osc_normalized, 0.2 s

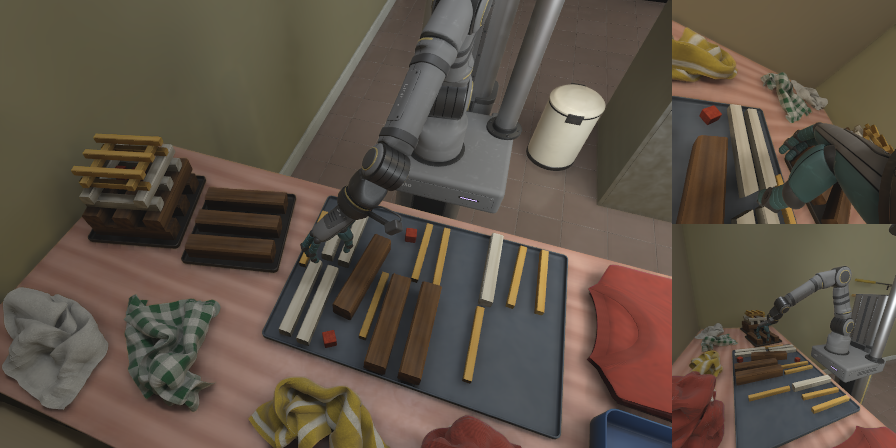R 496 -124 109, 0 0 -100, 58 -81 -1, 50, tips 12 8 105, 18 70 105, 4 71 105. Base. Camera 904 56 790, -56 -23 -80, -34 94 -3

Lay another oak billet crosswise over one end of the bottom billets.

[0.102, 0.209, -0.017, -0.002, -0.007, -0.225, -0.24, 0.000, 0.000, 0.000, 0.000, 0.000, 0.000, 0.000, 0.000, 0.000, 0.000, 0.000, 0.000]
